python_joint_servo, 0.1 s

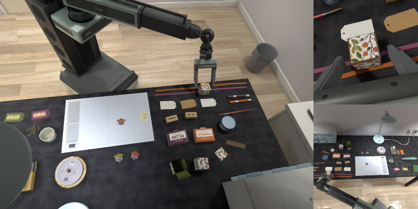R joints -16 231 -39 -72 -111, 892 82 41, 47 -49 -74, -73 -69 0, 85. Torso joints 479. Camera 958 -567 855, -22 41 -88, 81 59 7
arm.servo_j([-0.280, 0.231, -0.685, -1.252, -1.934])
arm.gripper.move(0.085)
torso.move(0.479)

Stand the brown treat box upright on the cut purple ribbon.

arm.servo_j([-0.356, 0.205, -0.843, -1.261, -1.833])
